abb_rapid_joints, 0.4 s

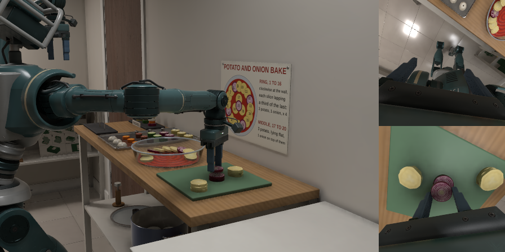R joints 112 80 -117 88 -86 85 -100, 419 -512 56, 0 0 -100, -95 -30 0, 47. L joints 157 39 -100 108 -31 105 -108, 252 141 388, 0 0 -100, 0 -100 0, 110. Torso joints 377. Base. Camera -504 -1318 420, 70 69 -19, 70 -71 0
T_ROB_R: MoveAbsJ [111.6,79.9,-116.7,88.3,-86.1,84.8,-99.9], vmax, fine, tool0;
T_ROB_R: g_MoveTo 46.9;
T_ROB_L: MoveAbsJ [156.7,39.3,-100.5,107.8,-30.8,104.9,-108.0], vmax, fine, tool0;
T_ROB_L: g_MoveTo 110.0;
Set_torso [376.7];
Set_base [0.0,0.0,0.0];

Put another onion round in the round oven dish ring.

T_ROB_R: MoveAbsJ [112.6,75.7,-114.4,96.9,-85.1,82.3,-83.3], vmax, fine, tool0;
T_ROB_R: g_MoveTo 45.2;
T_ROB_L: MoveAbsJ [156.8,39.2,-100.5,107.7,-30.7,105.0,-108.0], vmax, fine, tool0;
Set_base [-0.1,0.0,0.0];
